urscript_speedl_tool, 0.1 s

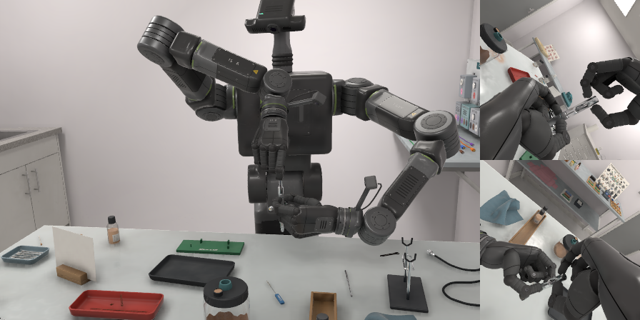R 75 279 929, -1 100 -3, -17 -3 -98, 5, tips 18 32 107, 19 59 108, 7 45 63, -11 43 56, -22 42 51. L 71 325 939, -70 -21 68, 70 -2 72, 0, tips 18 -36 106, 19 -55 108, 7 -45 62, -11 -43 55, -23 -42 51. Base. Camera 502, -1 24 97, 100 4 0

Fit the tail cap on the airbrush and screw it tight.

speedl(in_tool([0.000, 0.000, 0.000, -0.01, 0.12, -1.81]), a=5) # right
rq_move(229) # right
set_thumb([0.000, 0.000, 0.000]) # right
set_index([0.000, 0.000, 0.000]) # right
set_middle([0.000, -0.006, 0.030]) # right
set_ring([0.002, -0.001, 0.024]) # right
set_little([-0.002, 0.001, 0.013]) # right
speedl(in_tool([-0.001, -0.002, 0.003, 0.00, 0.00, 0.00]), a=5) # left
rq_move(255) # left
set_thumb([0.000, 0.000, 0.000]) # left
set_index([0.000, 0.000, 0.000]) # left
set_middle([0.000, 0.000, 0.000]) # left
set_ring([0.000, 0.000, 0.000]) # left
set_little([0.000, 0.000, 0.000]) # left
set_base([0.000, 0.000, 0.00])
